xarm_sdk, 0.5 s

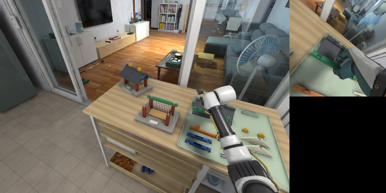R 532 -554 94, 0 0 -100, 71 -70 0, 11, tips 15 33 124, 24 59 126, 7 59 125, -10 41 59, -21 40 53. Base. Camera 92 -30 630, 77 -22 -60, -27 -96 1
arm.set_servo_cartesian([532.4, -554.3, 93.7, 179.9, 0.0, 45.5])
arm.set_gripper_position(100)
arm.move_thumb(15.2, 32.7, 124.0)
arm.move_index(23.6, 58.9, 125.6)
arm.move_middle(6.8, 59.0, 125.1)
arm.move_ring(-9.9, 41.1, 58.6)
arm.move_little(-21.2, 40.0, 53.4)
base.move(0.0, 0.0, 0.0)

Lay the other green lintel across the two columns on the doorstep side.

arm.set_servo_cartesian([555.5, -474.6, 156.6, 179.9, -0.1, 46.0])
arm.set_gripper_position(0)
arm.move_thumb(16.1, 46.7, 119.3)
arm.move_index(22.4, 52.1, 123.5)
arm.move_middle(6.2, 51.9, 122.1)
arm.move_ring(-10.0, 41.7, 56.5)
arm.move_little(-21.3, 41.0, 51.4)
base.move(0.0, -0.2, 0.0)
